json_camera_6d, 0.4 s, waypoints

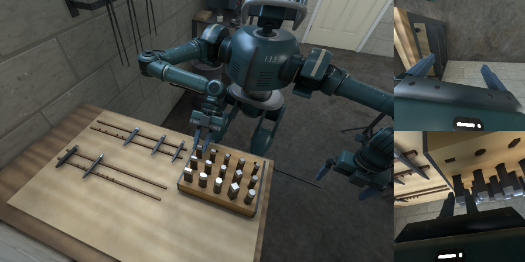R 10 58 687, -27 96 8, 93 29 -23, 24. L 439 168 599, -1 67 74, 85 40 -35, 110. Base. Camera 664, 1 -67 -74
{"right": {"position": [0.010, 0.058, 0.687], "rotation": [0.245, -0.013, 0.970, 0.930, 0.285, -0.231], "gripper": 0.024}, "left": {"position": [0.439, 0.168, 0.599], "rotation": [0.530, -0.622, 0.576, 0.848, 0.401, -0.348], "gripper": 0.110}, "base": [0.000, 0.000, 0.000]}

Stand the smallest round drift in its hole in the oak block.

{"right": {"position": [0.008, 0.034, 0.660], "rotation": [0.268, -0.006, 0.963, 0.924, 0.285, -0.255], "gripper": 0.024}, "left": {"position": [0.439, 0.168, 0.599], "rotation": [0.530, -0.622, 0.576, 0.848, 0.401, -0.348], "gripper": 0.110}, "base": [0.000, 0.000, 0.000]}
